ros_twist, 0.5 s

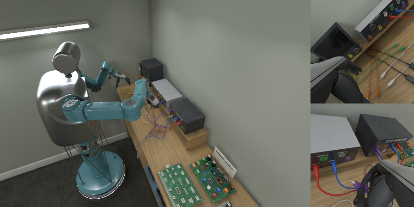R 540 -130 977, -3 39 -92, 55 -76 -35, 0, tips 18 36 105, 19 56 107, 6 45 63. L 415 240 986, 0 0 -100, -100 0 0, 96, tips 15 12 123, 21 -106 124, 4 -106 125. Base. Camera 219 -1002 1743, 29 73 -62, 92 -40 -4

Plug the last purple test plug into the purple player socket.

right_twist: {linear: {x: 0.028, y: -0.004, z: -0.055}, angular: {x: 0.13, y: 0.04, z: -1.01}}
right_gripper: {position: 0.000}
right_thumb: {thumb_x: 0.000, thumb_y: 0.000, thumb_z: 0.000}
right_index: {index_x: 0.000, index_y: 0.000, index_z: 0.000}
right_middle: {middle_x: 0.000, middle_y: 0.000, middle_z: 0.000}
left_twist: {linear: {x: 0.000, y: 0.000, z: 0.000}, angular: {x: 0.00, y: 0.00, z: 0.00}}
left_gripper: {position: 0.096}
left_thumb: {thumb_x: 0.000, thumb_y: 0.000, thumb_z: 0.000}
left_index: {index_x: 0.000, index_y: 0.000, index_z: 0.000}
left_middle: {middle_x: 0.000, middle_y: 0.000, middle_z: 0.000}
cmd_vel: {linear: {x: 0.000, y: 0.000}, angular: {z: 0.000}}
